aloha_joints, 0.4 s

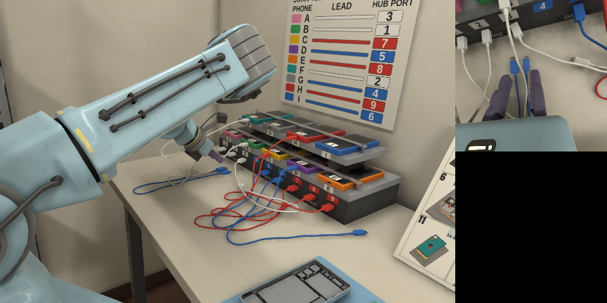R joints 28 69 60 100 85 -89 145, 698 0 881, 60 -43 -67, -58 -81 0, 30. Torso joints 529. Base. Camera -95 -330 1213, 88 33 -34, 37 -93 3
[0.486, 1.206, 1.055, 1.753, 1.478, -1.548, 2.525, 0.42, 0.529, 0.000, 0.000, 0.000]

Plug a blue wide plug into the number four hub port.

[0.499, 1.269, 1.062, 1.622, 1.417, -1.479, 2.395, 0.42, 0.530, 0.000, 0.000, 0.000]
